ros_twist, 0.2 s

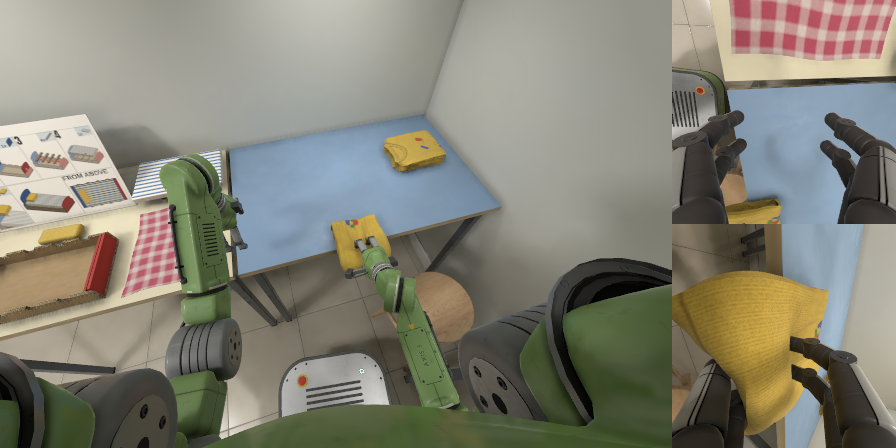R 448 -144 800, 80 10 -59, 58 10 81, 6, tips 19 -13 144, 18 9 143, -18 9 144, -18 -11 144. L 506 218 896, 20 2 -98, 97 10 20, 90, tips 18 53 146, 18 -53 147, -18 -53 147, -18 53 147. Base. Head -8 56. Camera 102 -10 1470, 55 -8 -83, -14 -99 0

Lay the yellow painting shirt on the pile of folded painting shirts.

right_twist: {linear: {x: 0.005, y: -0.001, z: 0.016}, angular: {x: -0.03, y: 0.10, z: -0.04}}
right_gripper: {position: 0.000}
right_thumb: {thumb_x: 0.000, thumb_y: 0.000, thumb_z: 0.000}
right_index: {index_x: 0.000, index_y: 0.000, index_z: 0.000}
right_middle: {middle_x: 0.000, middle_y: 0.000, middle_z: 0.000}
right_ring: {ring_x: 0.000, ring_y: 0.000, ring_z: 0.000}
left_twist: {linear: {x: 0.000, y: 0.000, z: 0.000}, angular: {x: 0.00, y: 0.00, z: 0.00}}
left_gripper: {position: 0.090}
left_thumb: {thumb_x: 0.000, thumb_y: 0.000, thumb_z: 0.000}
left_index: {index_x: 0.000, index_y: 0.000, index_z: 0.000}
left_middle: {middle_x: 0.000, middle_y: 0.000, middle_z: 0.000}
left_ring: {ring_x: 0.000, ring_y: 0.000, ring_z: 0.000}
cmd_vel: {linear: {x: 0.000, y: 0.000}, angular: {z: 0.00}}
head: {pan: 0.00, tilt: 0.00}
